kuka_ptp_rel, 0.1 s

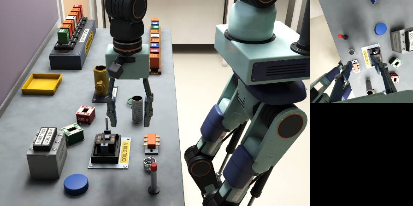R joints -14 33 20 111 -17 39 -34, 426 230 929, 0 0 -100, 98 -20 0, 68. Torso joints 399. Base. Camera 527 1031 1451, -17 -84 -51, -98 20 0

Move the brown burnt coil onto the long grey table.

PTP_REL {A1 1.88, A2 1.43, A3 -0.31, A4 -1.93, A5 -0.19, A6 0.52, A7 -2.36}
